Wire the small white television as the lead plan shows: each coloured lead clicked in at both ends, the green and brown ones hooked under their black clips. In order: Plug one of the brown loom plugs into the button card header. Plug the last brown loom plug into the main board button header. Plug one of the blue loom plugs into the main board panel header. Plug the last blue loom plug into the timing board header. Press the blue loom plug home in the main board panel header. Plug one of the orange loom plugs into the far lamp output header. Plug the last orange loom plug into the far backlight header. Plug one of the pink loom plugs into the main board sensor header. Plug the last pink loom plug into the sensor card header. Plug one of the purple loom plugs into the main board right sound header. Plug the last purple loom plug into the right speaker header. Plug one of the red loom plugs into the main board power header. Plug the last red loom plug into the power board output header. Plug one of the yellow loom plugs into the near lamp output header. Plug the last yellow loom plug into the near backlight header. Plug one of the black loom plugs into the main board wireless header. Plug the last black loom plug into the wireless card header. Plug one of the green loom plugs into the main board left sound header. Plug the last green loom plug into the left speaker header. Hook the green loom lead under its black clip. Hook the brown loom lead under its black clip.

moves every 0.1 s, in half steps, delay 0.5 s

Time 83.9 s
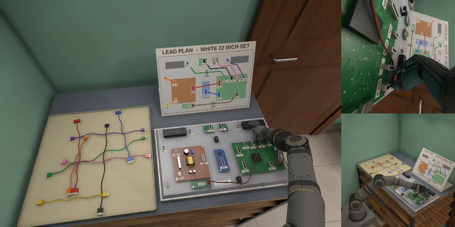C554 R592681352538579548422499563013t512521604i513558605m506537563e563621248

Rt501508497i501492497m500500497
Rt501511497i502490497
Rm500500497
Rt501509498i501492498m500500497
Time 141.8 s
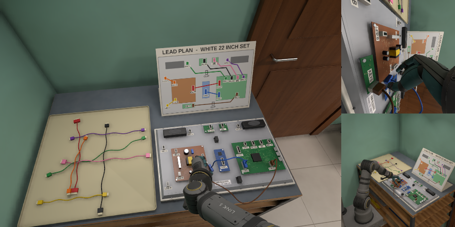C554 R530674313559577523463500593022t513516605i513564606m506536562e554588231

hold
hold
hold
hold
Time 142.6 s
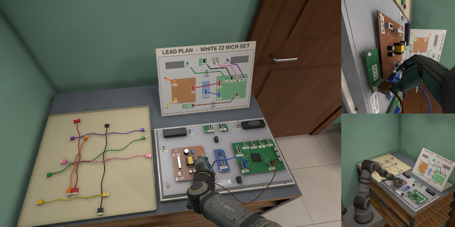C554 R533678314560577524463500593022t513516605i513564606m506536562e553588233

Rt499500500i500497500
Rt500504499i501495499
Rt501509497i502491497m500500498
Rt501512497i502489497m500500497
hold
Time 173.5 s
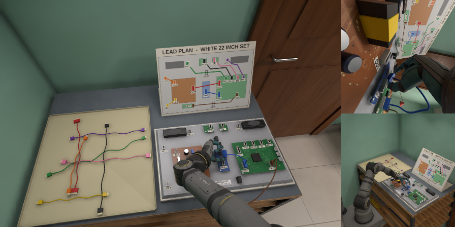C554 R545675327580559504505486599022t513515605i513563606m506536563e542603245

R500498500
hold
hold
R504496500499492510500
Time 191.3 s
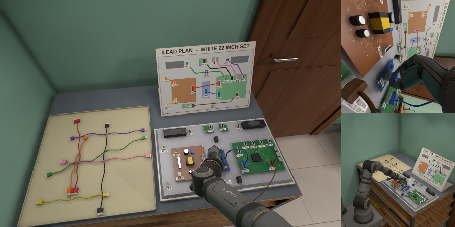C554 R545675320564576511490494599012t511522605i513556605m505537552e552591236

R501502502503502501500t502508496i496494497
Rt502491505i495510504m500499509
R503500501t503492506i497508505
Rt504494505i498505504
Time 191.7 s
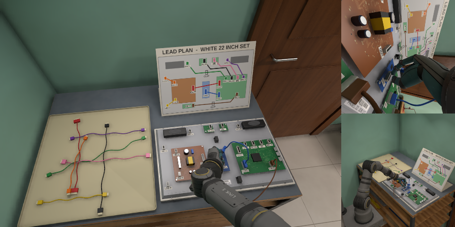C554 R545675320564576511491492599000t513538600i521540600m505537553e552591236

Rt502501502i500499501
Rt501505500i501494500
Rt501504499i501494499
Rt501513495i502486495m500500499
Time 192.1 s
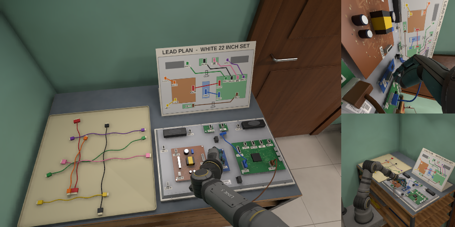C554 R545676320564576512492491599000t509536601i515545603m505536557e551591236

Rt502523490i504476489m500500497
Rt502520492i503482492
Rt501503499i501500500m500500497
Rt503500500i500503501
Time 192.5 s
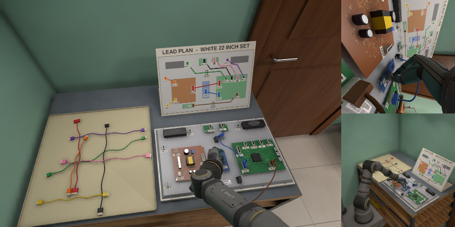C554 R545676320564576512492491599000t513535605i514546606m505536562e551591236

Rt503502499i501499500m500500501
Rt502505498i501495498m500500501
Rt501504498i501495498m500501500
Rt501497500i500502500m500500501
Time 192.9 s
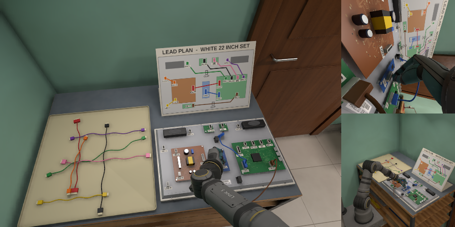C554 R545676320564576512492491599000t509536604i515540605m505537559e551591236

Rt501485501i498514501m500500502
Rt501479500i499521500m500500503
Ri498519500
Ri499511499
Rt500496500m500500501
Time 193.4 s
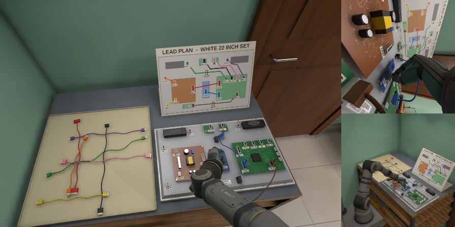C554 R545676320564576512492491599000t511535604i516543605m505537559e551591236

hold
Ri499500500
Rt500501500i499499500
hold
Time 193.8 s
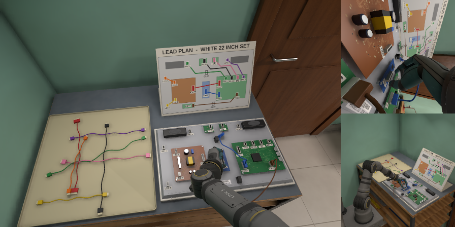C554 R545676320564576512492491599018t512518604i514561606m505537562e551591236

hold
R496490500
R489482497
R482470497
R476464496
R469454496
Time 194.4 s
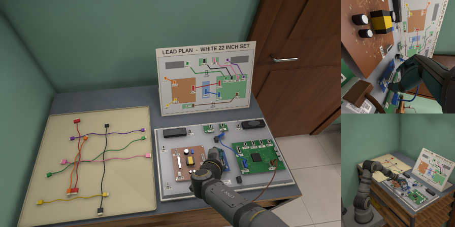C554 R545676320564576512492491599023t512515604i513564605m505537563e551591236

R463450497
R458444497
R460448496
R472462496
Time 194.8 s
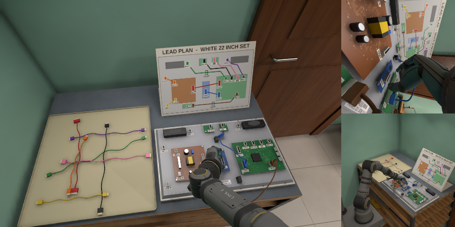C554 R543673320564576512492491599023t512515604i513564605m505537563e551591235

hold
R497492499
hold
hold
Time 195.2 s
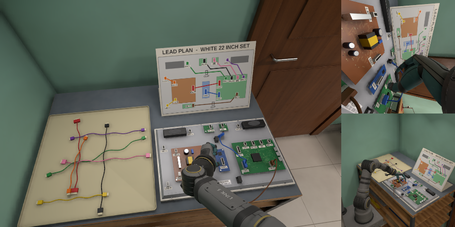C554 R537665319564576512492491599023t512515604i513564605m505537563e552589233

hold
hold
hold
hold
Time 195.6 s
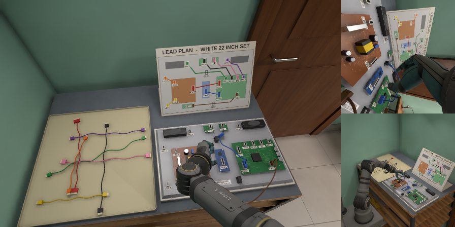C554 R534661319564576512492491599023t512515604i513564605m505537563e551589232

R507494507504512510500t500505500i500494500
R512490512505526520500t500510500i500490500
R518486515508536528500t501504500i501496500m500500499
R519486516507538531500t501500500i500498500m499500500
R521486515507538531500t500503500i500497500m499500500
R521486515509538530500
R521486515509540530500
R519486516509540530500i500496499m501500500
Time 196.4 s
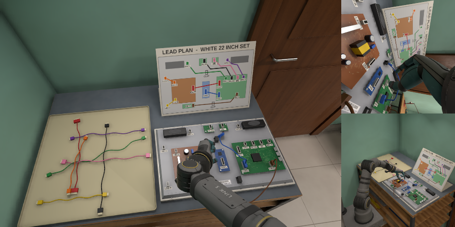C554 R535660319560580509501488599014t512521604i513558605m505537562e552589233

R521486515507540531500t501506499i501492498m501500498
R521486515508538533500t500501500i500498500m501500500
R521486515510538531500t500504499i500497499m500500499
R524486516510538531500t499498501i499504501m500500501
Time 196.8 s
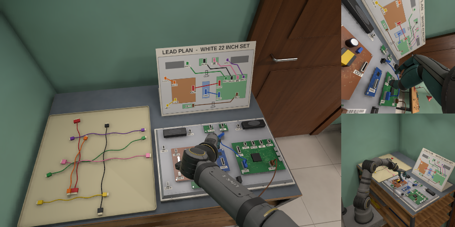C554 R538658321546589501525486596010t513523604i513555606m505537562e552590234

R524484516509538530500t500498501
R525486518507538531500
R524488516507538531500
R523494514508538528500
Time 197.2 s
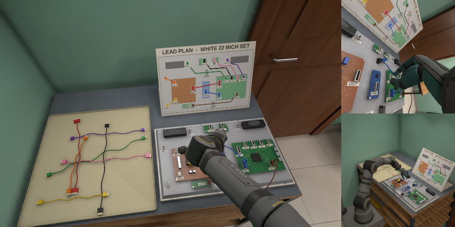C554 R541656324527596497551488585004t513527604i513550605m506537561e554590236

R516512511505528520500
R510526505
R505528504
R503516501501500502500
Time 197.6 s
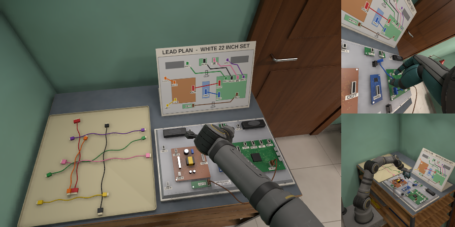C554 R544654327509600498570495571008t513525605i513553605m506537562e556590238

hold
hold
hold
hold
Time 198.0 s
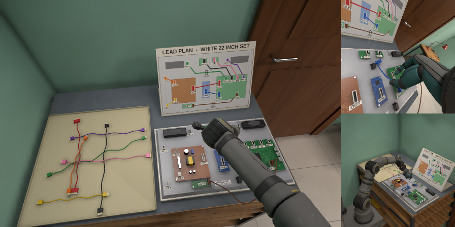C554 R546656328500600500578500562008t513525605i513553605m506537562e556591239

hold
hold
R501508502
R501516502
R501522502
R500522500
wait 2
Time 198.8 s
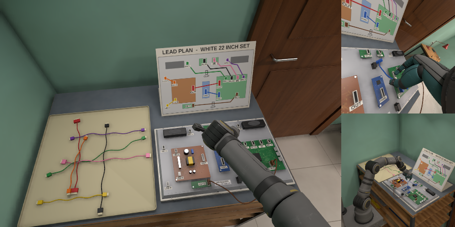C554 R546658328500600500578500563008t513525605i513553605m506537562e556591239

R503502501
hold
hold
hold
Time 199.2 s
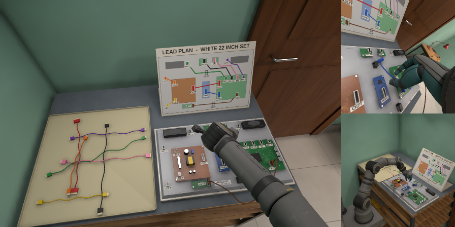C554 R546661328500600500578500563008t513525605i513553605m506537562e556592240

Rt500507499i501495500
hold
Ri501495500
Rt500504500i500495500
Rt500503500i500495500
Rt500503501i501495500
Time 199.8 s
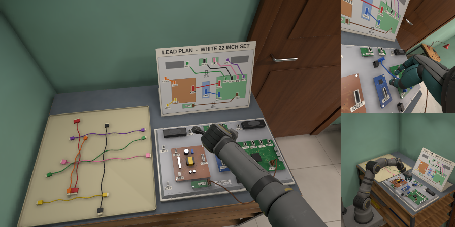C554 R546662328500600500578500563008t513525605i513553605m506537562e556592240

Rt500504500i501494499
Rt500506500i501493498
Rt500507499
Rt500506499i501495499
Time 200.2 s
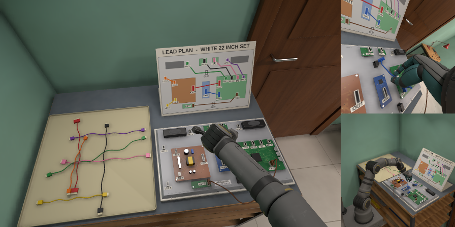C554 R546662328500600500578500563000t513531604i514548606m506537562e556592240

Rt501508497i502490497m500500499
Rt501512495i502486495m500500497
Rt501514494i502484494
Rm500500497
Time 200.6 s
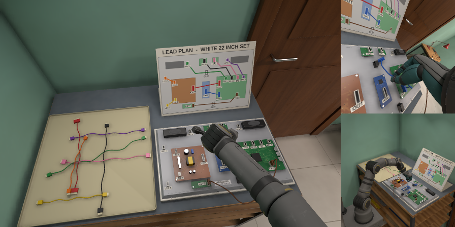C554 R546662328500600500578500563000t513533606i514545606m506537562e556592240

Rm500500497
Ri497488495
Rm500500497
Rt500514496
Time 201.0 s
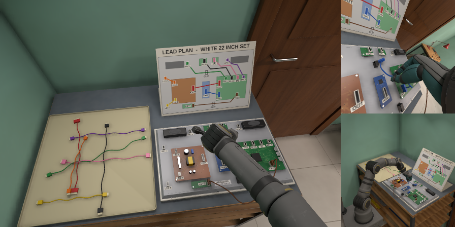C554 R546662328500600500578500563000t513533605i514545606m506537561e556592240

Rm500500498
Rm500500498
Rt501514495m500500498
R505490497500492500500i496490495
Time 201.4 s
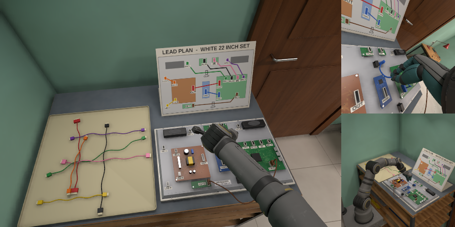C554 R546662328500600500578500563000t514535605i521539604m506537556e556592240

R511476491500482500500m500501499
R516466483500474500500m500501499
R519462481500470500500t504513496i501487495
R516470481500464500500
R514478484500458500500
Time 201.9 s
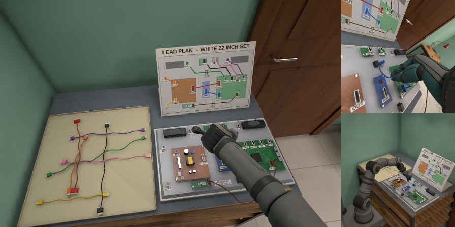C554 R546662328500600500578500563000t513536605i519540605m506537554e556592240

R509486485500454500500
R508492486500454500500
R508494486500452500500
R508494486498452501500
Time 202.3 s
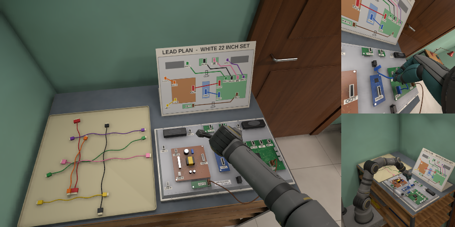C554 R548656325500600500566500575000t508537605i515540604m506538553e561587234

R508492486498452501500
R508492486498452501500
R507492484500452500500
R507494484500452500500
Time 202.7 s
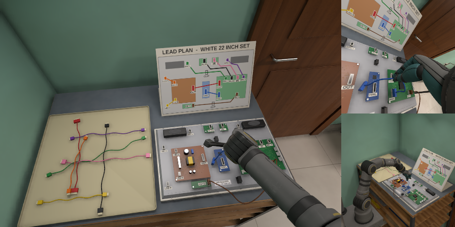C554 R549654323500600501547499588000t508537605i515540604m506538553e564584229

R505498485500460500500
R502504487500470500500
R497512488500482500500
R495518489
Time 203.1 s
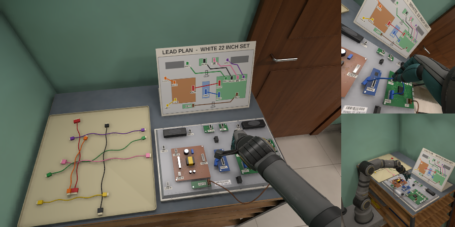C554 R550654320500600500521500598000t508537605i515540604m506538553e568582224

R495516491
R497510495
hold
hold
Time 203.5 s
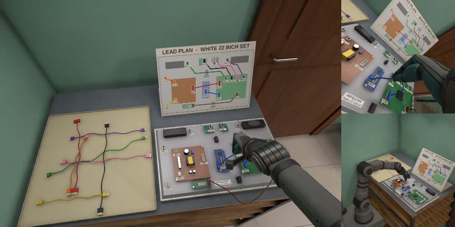C554 R551653318500600500499500600000t508537605i515540604m506538553e571581220

hold
R495492503
R489484505
R484484505
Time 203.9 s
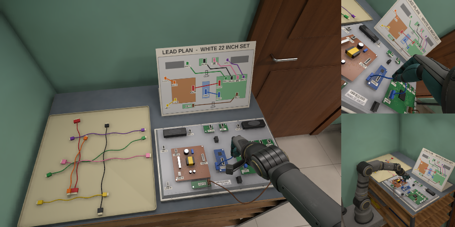C554 R550656316500600500497500600000t508537605i515540604m506538553e571580220

R484492505
R488504503
R491514501
R496514500
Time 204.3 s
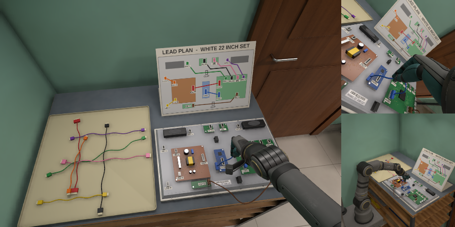C554 R549655317500600500497500600000t508537605i515540604m506538553e571580219

hold
hold
hold
R500500500
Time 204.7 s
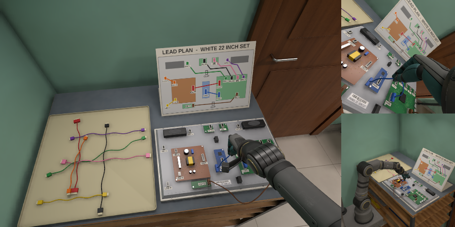C554 R547654317500600500497500600000t508537605i515540604m506538553e570581220

hold
hold
hold
Rt506511497i502491496m500500501
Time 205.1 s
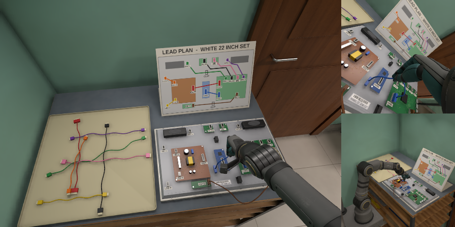C554 R546656317500600500497500600000t508537605i515540604m506538553e570581221

Rt505502499i500500499m500500503
Rt504491500i498512502m500497506
Rt503487500i496515501m500498507
Rt504485499i497515500m500499506
Rt501491500i498508500m500501504
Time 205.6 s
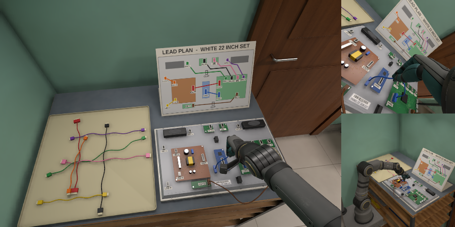C554 R546656317500600500497500600000t508537605i515540604m506538553e570581221

Rt500497500i499502500m500500502
Rm500500501
hold
hold
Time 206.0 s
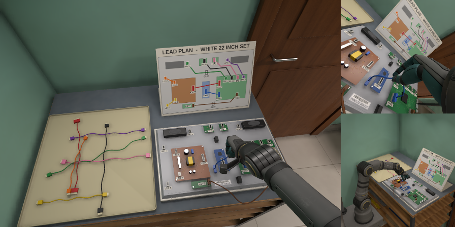C554 R546656317500600500497500600000t512532605i514548606m506536558e570581221

R500488500t500496500i500504500
R497476499t500491500i500509500
R493468497500498493500
R488468496501496486500
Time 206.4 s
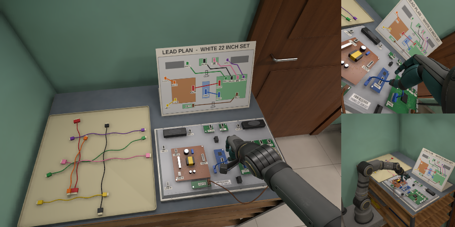C554 R546656317500600500497500600009t513524605i513555606m506536562e570581221

R480472494500494474500
R471474492502494466500
R466476490504494460500
R465474489504492457500
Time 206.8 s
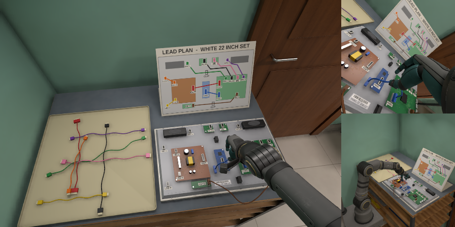C554 R546654317500600500497500600017t513519605i513560606m506536562e570581220

R468476489504492457500
R470480490505492459500
R478484495503496470500
hold
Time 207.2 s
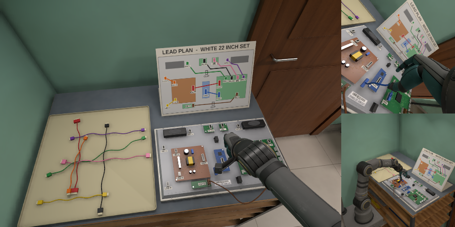C554 R544650316512599500494500600022t511515605i513564606m506536562e569581220

hold
hold
hold
hold
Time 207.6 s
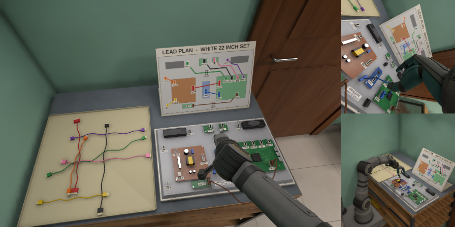C554 R539646314535594504490500599022t513515605i513564606m506536562e566581221

hold
hold
R497522499500500507500t500495500i500505500
R493542497498500513500t500490500i500510500
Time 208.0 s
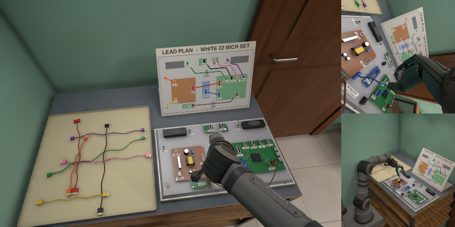C554 R537645314542591504489500599022t513515605i513564606m506536562e565582222

R491560496499500517500t500489500i500511500
R491564496497500518500
R491566496498500520500
R491568496498500520500
R491566496498500520500
R491566496497500518500
